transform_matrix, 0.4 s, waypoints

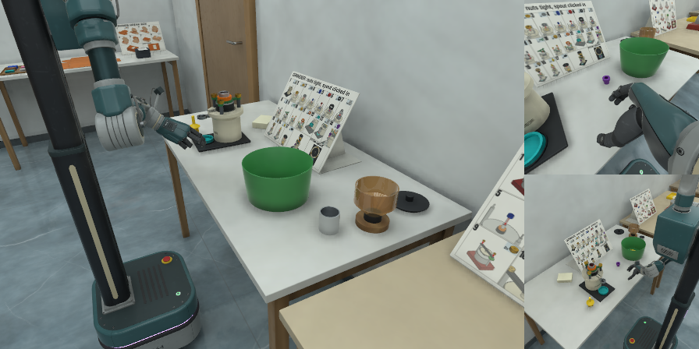R 294 -20 842, 51 33 -80, 57 -82 2, 71, tips 15 4 124, 23 90 125, 6 90 125, -10 41 66, -21 39 59. Base. Camera 37 -1188 1333, 36 80 -48, 90 -43 -4
matrix: 0.648 0.568 0.508 0.294 0.461 -0.823 0.332 -0.020 0.606 0.019 -0.795 0.842; gripper: 0.071; thumb: 0.015 0.004 0.124; index: 0.023 0.090 0.125; middle: 0.006 0.090 0.125; ring: -0.010 0.041 0.066; little: -0.021 0.039 0.059
base: 0.000 0.000 0.000

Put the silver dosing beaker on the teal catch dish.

matrix: 0.678 0.482 0.555 0.272 0.393 -0.876 0.280 -0.122 0.621 0.029 -0.783 0.861; gripper: 0.070; index: 0.023 0.089 0.125; ring: -0.010 0.040 0.066
